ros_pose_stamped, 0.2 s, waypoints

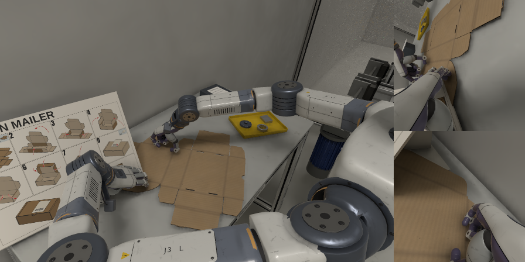R 691 17 4, -11 -3 -99, 95 30 -12, 29, tips 16 17 107, 16 78 107, 6 44 74, -10 41 66, -22 39 59. L 596 267 7, 32 5 -95, 9 99 8, 96, tips 15 36 106, 19 -132 105, 4 -131 107, -13 -131 104, -31 -125 83. Base. Camera 41 519 675, 57 -58 -57, -68 -73 7
right_pose: {position: {x: 0.6911, y: 0.0174, z: 0.0035}, orientation: {x: -0.591, y: -0.805, z: 0.047, w: 0.036}}
right_gripper: {position: 0.0289}
right_thumb: {thumb_x: 0.0160, thumb_y: 0.0170, thumb_z: 0.1066}
right_index: {index_x: 0.0159, index_y: 0.0781, index_z: 0.1074}
right_middle: {middle_x: 0.0064, middle_y: 0.0436, middle_z: 0.0743}
right_ring: {ring_x: -0.0100, ring_y: 0.0407, ring_z: 0.0656}
right_little: {little_x: -0.0216, little_y: 0.0393, little_z: 0.0591}
left_pose: {position: {x: 0.5961, y: 0.2666, z: 0.0068}, orientation: {x: 0.052, y: 0.985, z: 0.034, w: 0.161}}
left_gripper: {position: 0.0960}
left_thumb: {thumb_x: 0.0149, thumb_y: 0.0362, thumb_z: 0.1060}
left_index: {index_x: 0.0193, index_y: -0.1321, index_z: 0.1047}
left_middle: {middle_x: 0.0037, middle_y: -0.1308, middle_z: 0.1073}
left_ring: {ring_x: -0.0126, ring_y: -0.1306, ring_z: 0.1045}
left_little: {little_x: -0.0308, little_y: -0.1250, little_z: 0.0834}
base: {forward: 0.0000, left: 0.0000, turn_left: 0.000}

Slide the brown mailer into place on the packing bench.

right_pose: {position: {x: 0.6908, y: 0.0160, z: -0.0052}, orientation: {x: -0.590, y: -0.804, z: 0.055, w: 0.041}}
right_gripper: {position: 0.0306}
right_thumb: {thumb_x: 0.0157, thumb_y: 0.0164, thumb_z: 0.1063}
right_index: {index_x: 0.0149, index_y: 0.0818, index_z: 0.1099}
right_middle: {middle_x: 0.0064, middle_y: 0.0435, middle_z: 0.0748}
right_ring: {ring_x: -0.0100, ring_y: 0.0407, ring_z: 0.0658}
right_little: {little_x: -0.0214, little_y: 0.0393, little_z: 0.0591}
left_pose: {position: {x: 0.5974, y: 0.2667, z: -0.0025}, orientation: {x: 0.054, y: 0.985, z: 0.053, w: 0.158}}
left_thumb: {thumb_x: 0.0149, thumb_y: 0.0360, thumb_z: 0.1061}
left_index: {index_x: 0.0230, index_y: -0.1272, index_z: 0.1087}
left_middle: {middle_x: 0.0038, middle_y: -0.1307, middle_z: 0.1085}
left_ring: {ring_x: -0.0126, ring_y: -0.1308, ring_z: 0.1044}
left_little: {little_x: -0.0304, little_y: -0.1248, little_z: 0.0840}
